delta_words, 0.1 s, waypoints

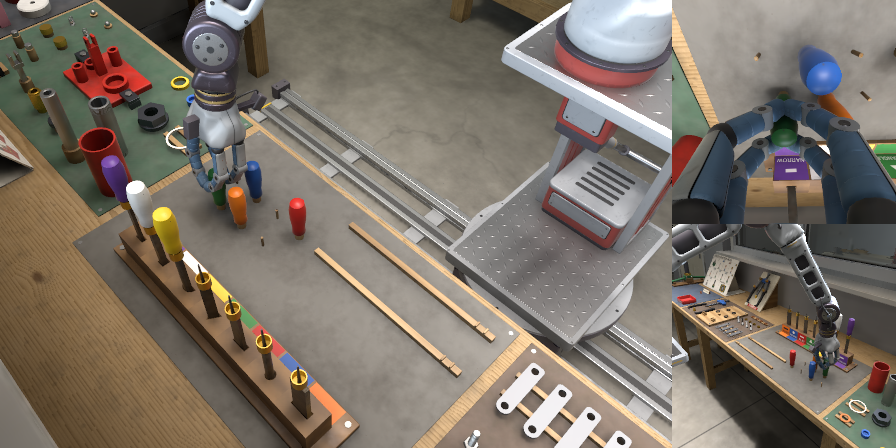R -193 712 668, -13 99 -12, 69 0 -73, 0, tips 19 -5 145, 18 6 146, -18 5 145, -18 -5 145. Camera 786, 0 78 63, 100 0 0

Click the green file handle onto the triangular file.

R left 1 up 1 near 1 tipaway 0t499520488i500472482m500472482r500529482
